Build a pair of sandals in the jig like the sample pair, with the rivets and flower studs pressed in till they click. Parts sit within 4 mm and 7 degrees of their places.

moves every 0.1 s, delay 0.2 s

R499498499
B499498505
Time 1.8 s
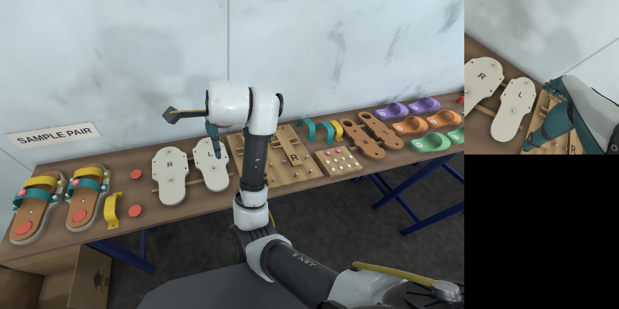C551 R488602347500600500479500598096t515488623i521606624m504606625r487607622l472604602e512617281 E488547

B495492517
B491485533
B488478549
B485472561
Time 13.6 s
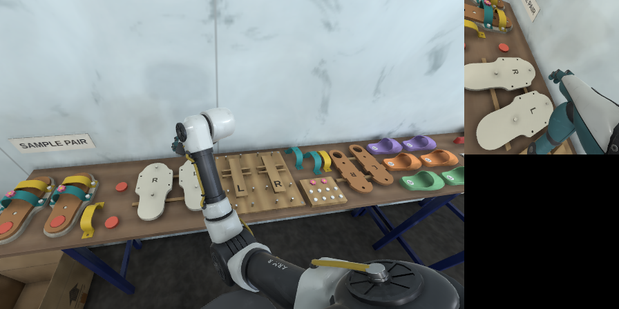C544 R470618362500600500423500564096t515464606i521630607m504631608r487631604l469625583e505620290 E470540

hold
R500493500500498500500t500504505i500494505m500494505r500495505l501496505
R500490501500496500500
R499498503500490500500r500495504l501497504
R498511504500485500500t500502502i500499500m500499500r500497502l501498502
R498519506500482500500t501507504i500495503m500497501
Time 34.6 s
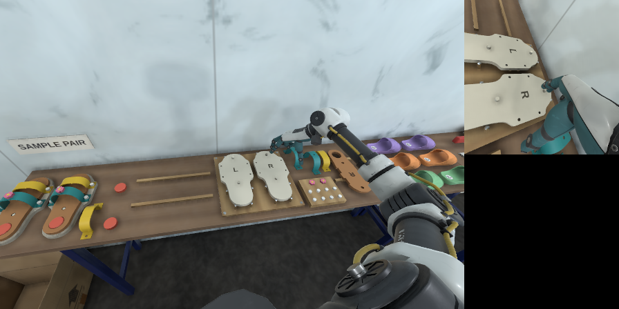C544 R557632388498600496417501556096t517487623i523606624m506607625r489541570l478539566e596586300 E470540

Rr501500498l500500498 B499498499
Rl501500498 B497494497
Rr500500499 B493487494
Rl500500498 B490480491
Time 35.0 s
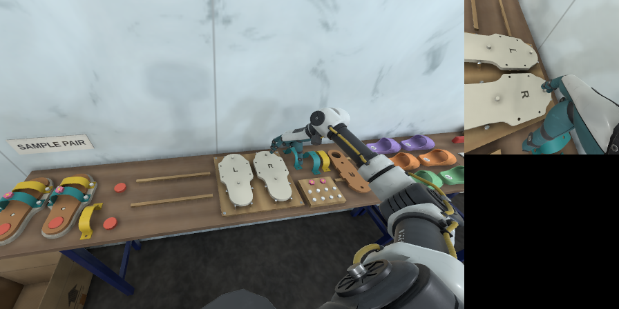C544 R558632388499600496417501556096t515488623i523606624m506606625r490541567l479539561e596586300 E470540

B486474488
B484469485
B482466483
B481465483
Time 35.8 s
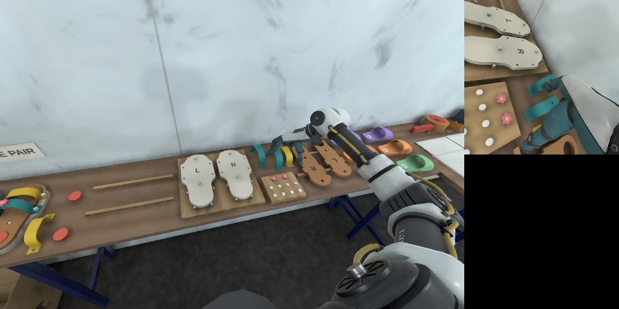C544 R557632388498600496417501556096t515487623i523606624m506606625r490540566l478539560e595586300 E470540

B488477489
B491483492
B495491495
hold
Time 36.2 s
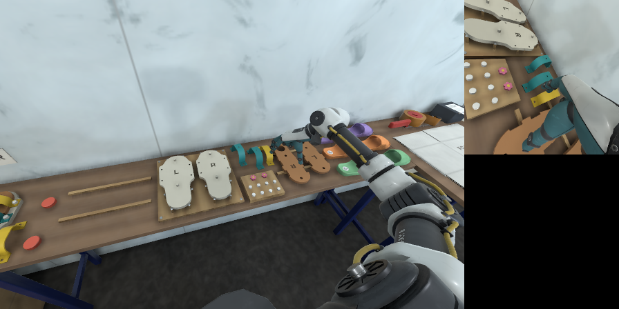C544 R557632388498600496417501556096t515487623i523606624m506606625r490540566l478539560e594586300 E470540

hold
hold
hold
hold
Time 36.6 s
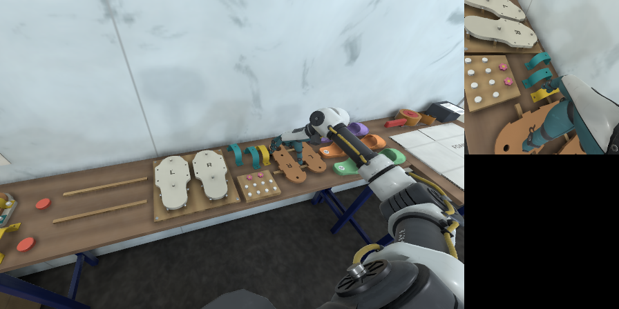C544 R558632388499600496417501556096t515487623i523606624m506606625r490540566l478539560e596586300 E470540

hold
hold
hold
R500491500500502500500
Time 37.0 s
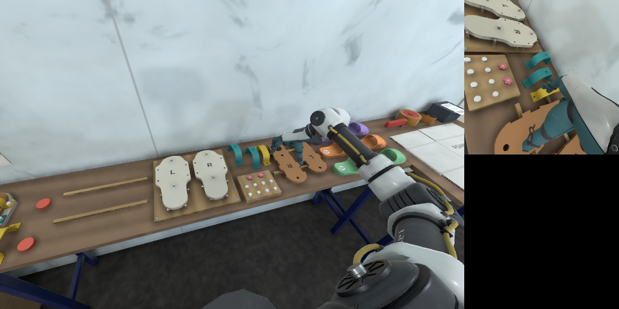C544 R557632388498600496417501556096t515487623i523606624m506606625r490540566l478539560e595586300 E470540

R501486501500504500500
R504488505500510500500
R506496508500515500500
R508501510500518499500
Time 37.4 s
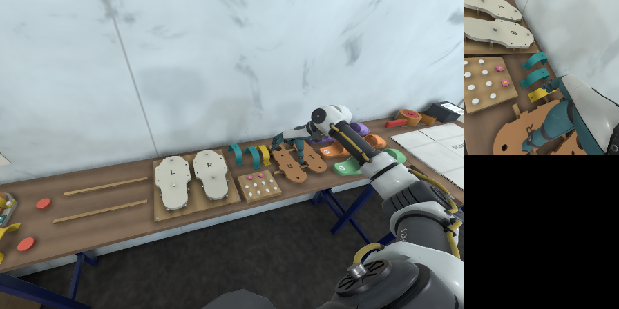C544 R559629390498600496423501564096t515487623i523606624m506606625r490540566l478539560e597584300 E470540

R508502511501519499500
R508502512501519499500
R508501511500519500500
R507501511500520500500
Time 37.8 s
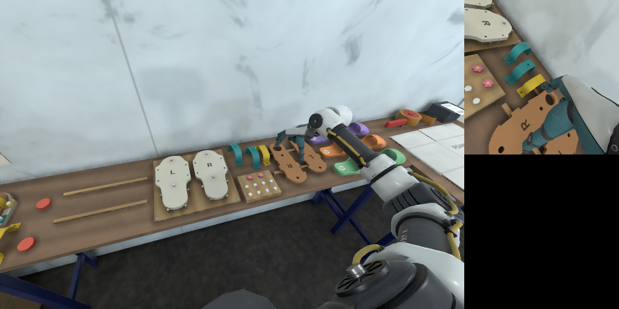C544 R562630395498600497443501582096t515487623i523606624m506606625r490540566l478539560e596586299 E470540

R507501511501519499500
R508502511501519499500
R508502511500519499500
R508501511500519499500
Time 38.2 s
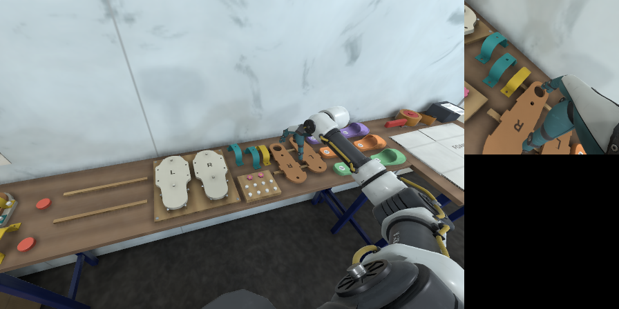C544 R565631399497600498464501593096t515487623i523606624m506606625r490540566l478539560e592592300 E470540

R508501511500519499500
R508501510500519499500
R508501509501519499500
R509501508501519499500
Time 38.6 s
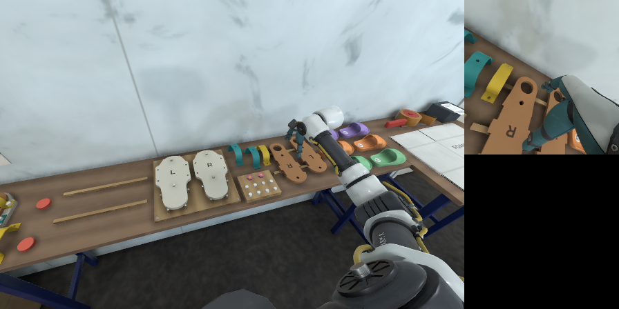C544 R569633404497600498491502600096t515487623i523606624m506606625r490540566l478539560e585598302 E470540

R509502506500519499500
R510501504500519499500
R510501502500519499500
R511501500500519499500
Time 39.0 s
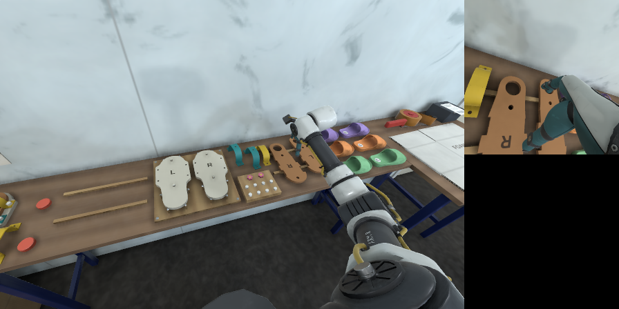C544 R573634408498600499519502598096t515487623i523606624m506606625r490540566l478539560e578601305 E470540

R511501499500519499500
R512501498501519499500
R512501498501519499500
R512501497500519499500
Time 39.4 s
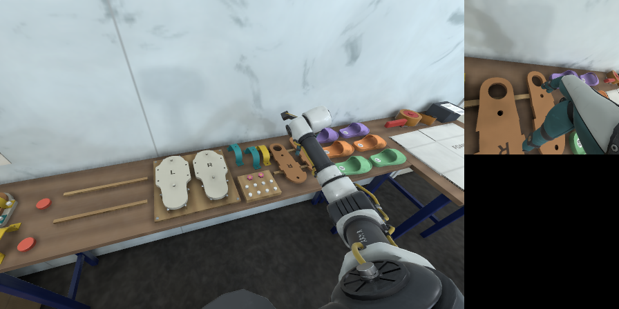C544 R578635408498600499546502589096t515487623i523606624m506606625r490540566l478539560e574603307 E470540

R512501497500519499500
R512502497500519499500
R513501497500519499500
R512501497500518500500
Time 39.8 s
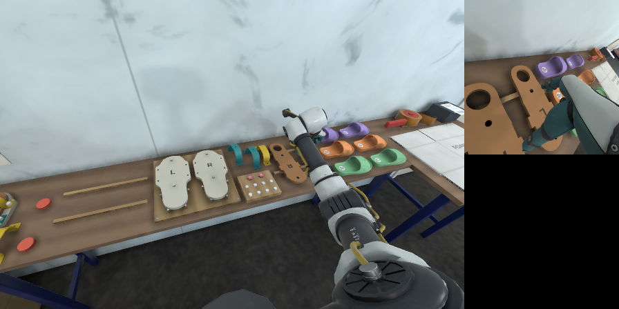C544 R584637407499600500571501571096t515487623i523606624m506606625r490540566l478539560e569604309 E470540

R512501497500519500500
R512501497500519499500
R511501497500519499500
R511502497500518499500
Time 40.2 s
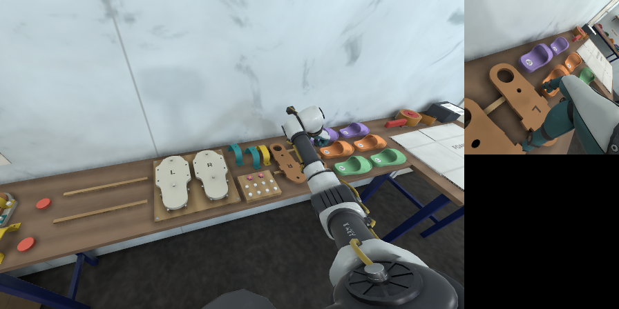C544 R589638407499600500586501552096t515487623i523606624m506606625r490540566l478539560e564602313 E470540

R511503497500516499500
R507507497500511499500
R503510498
R500507498
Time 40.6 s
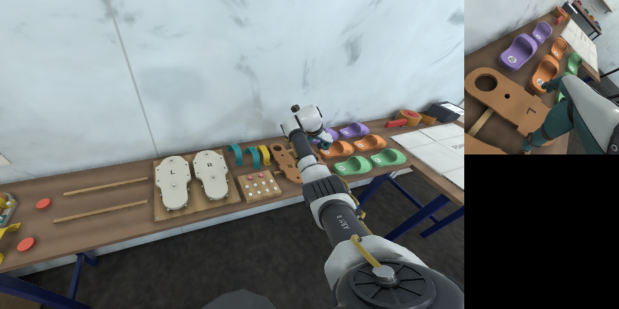C544 R593641406500600500595500531096t515487623i523606624m506606625r490540566l478539560e558599317 E470540

R500501498
hold
hold
hold
hold
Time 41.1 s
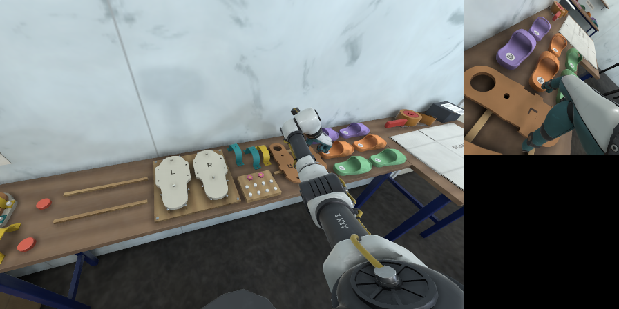C544 R593643406500600500595500531096t515487623i523606624m506606625r490540566l478539560e558599317 E470540

R499497498
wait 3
R501505497501501500500
R502512496
R501515496
R500512497
R499506498
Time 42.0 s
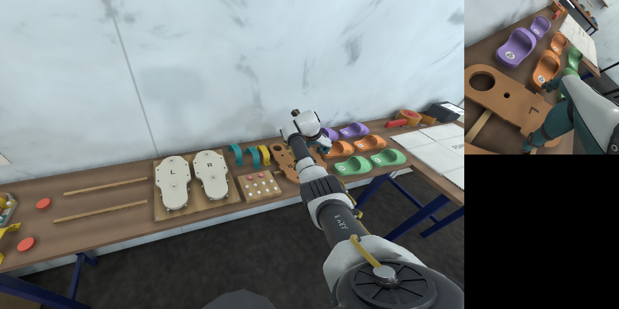C544 R594647406500600500595500530096t515487623i523606624m506606625r490540566l478539560e558600317 E470540

R500501498
Ri501500500
R500500498t500506501i501494501m500494500
R500500498499500501500t500512501i501488501m500488500
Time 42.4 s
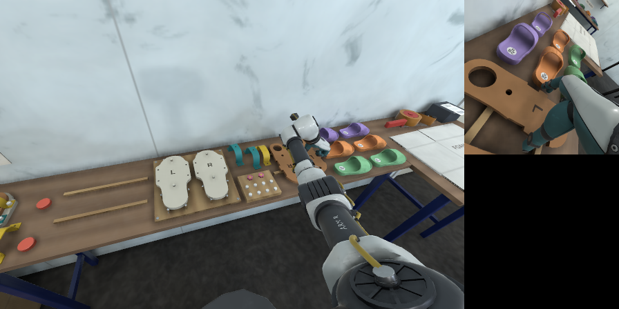C544 R594649406501600501595499530096t515487623i523606624m506606625r490540566l478539560e557600317 E470540

Rt500513501i500487501m500488500
Rt500512501m500489500
Rt500501502i500498501m500498500
Rt500505502m500496500r500500498l501501499
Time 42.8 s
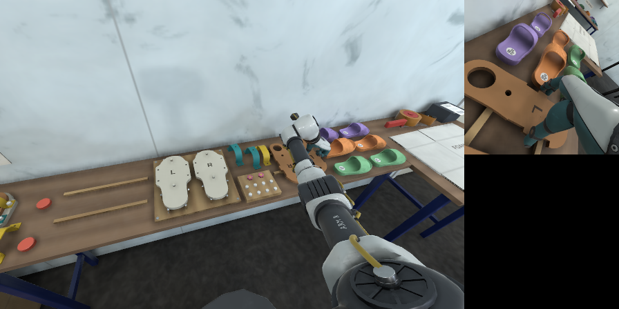C544 R594649406501600501595499530087t515495624i524597625m506597625r490540566l478539560e557600317 E470540

Rr500500497l501501498
Rt500509502i500497501m500493501l501500497
Ri500495501m500492501r500500497l500500497
Rt500510502
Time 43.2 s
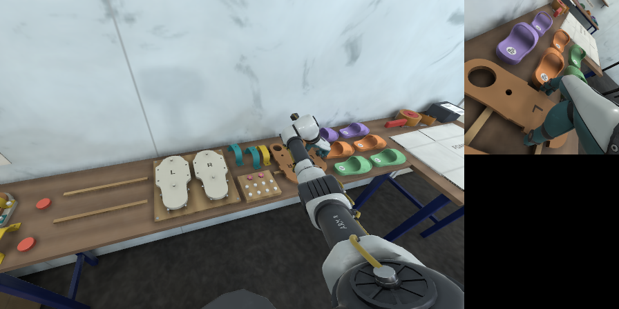C544 R594649406501600500595499530089t515495625i524600626m506598625r490540564l479540558e557600317 E470540

Rt499511501m500491500r500501498l500501498
Rt499513502i500495501m500491500r500501498
R499494498t499514502i500494501m500490500r500501498
R499484498
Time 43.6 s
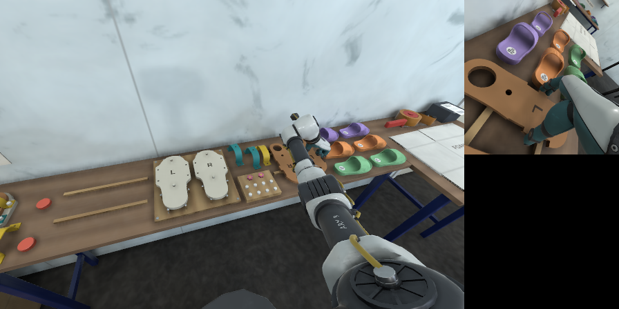C544 R594649406500600500595499530087t515495625i524598626m506597625r490541562l479540555e557600317 E470540

R498472498t500516502i499493501m500489500r500501498l500500499
R496463497t501514501i499495501
R489465496500495500500t501514501i499496500m500489499l500501498
R480476494500487500500t500514501m500487499r500500499
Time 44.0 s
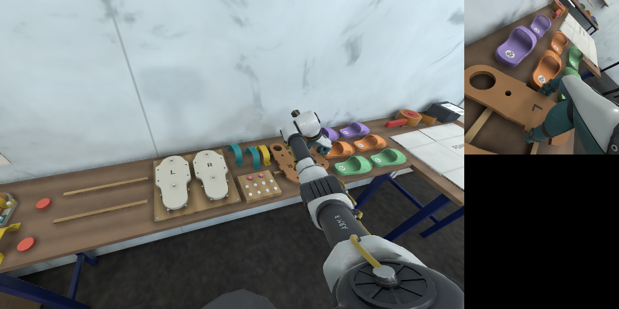C544 R593642406500600500595500530079t515500626i523592627m506596625r490542560l478540554e559599317 E470540

R473488492500482500500t500515501i500497500m500486499r500500499
R470494492500481500500t500516501i500497500m500484499
R468496492500481501500t500517500r500501499l500500499
R467497492500481501500t500519500i500497500m500483499r500501499
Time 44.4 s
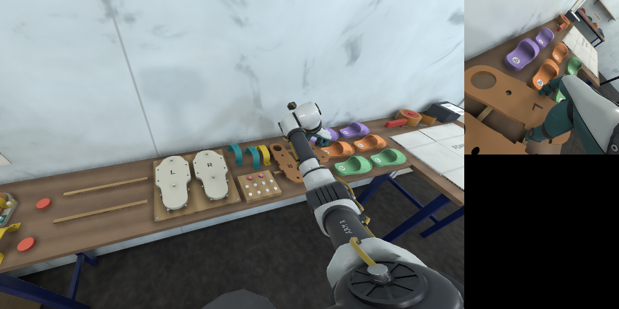C544 R585634404500600500588499547077t515501626i523589627m506597625r490542558l478541553e564604311 E470540

R467497492500480500500t500521500i500497500m500481498r500501498
R468496492500481500500
R468496492500481501500
R468496493500481501500
